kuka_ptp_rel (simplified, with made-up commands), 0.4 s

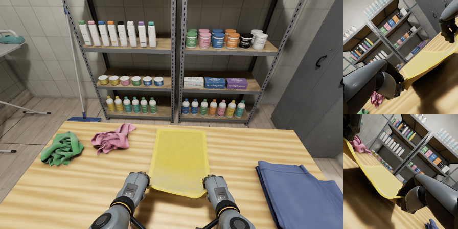R joints -6 56 -61 129 -45 -60 88, 394 -133 906, 40 -2 -92, 91 9 40, 0, tips 17 44 122, 24 57 125, 6 55 124, -13 50 121. L joints -21 39 -48 131 -42 -49 60, 392 97 929, 39 -3 -92, -90 20 -39, 0, tips 17 -45 121, 24 -56 124, 6 -55 123, -13 -51 121. Torso joints 745. Base. Head 0 42. Camera 134 0 1507, 74 0 -67, 0 -100 0

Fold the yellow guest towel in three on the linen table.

R: PTP_REL {A1 -4.53, A2 -0.17, A3 -3.14, A4 -2.00, A5 -5.98, A6 0.36, A7 3.91}
L: PTP_REL {A1 -8.06, A2 1.33, A3 -1.00, A4 -1.55, A5 -7.70, A6 4.14, A7 5.42}
